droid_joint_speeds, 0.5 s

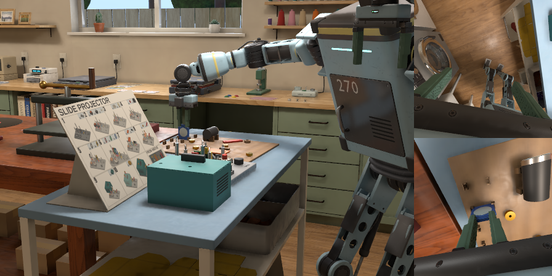R joints 73 81 -67 57 93 -75 -63, 368 -736 875, 0 0 -100, -60 80 0, 22. L joints 143 68 -86 123 -59 111 -110, 333 313 1198, 0 0 -100, 15 -99 0, 110. Torso joints 458. Base. Camera 1175 1206 1282, -42 -88 -22, -90 43 0

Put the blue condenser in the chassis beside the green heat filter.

[0.05, 0.04, 0.04, 0.06, -0.03, -0.08, 0.03, 1.00, 0.00, 0.00, 0.00, 0.00, 0.00, 0.00, 0.00, 0.00, 0.000, 0.000, 0.000, 0.000]
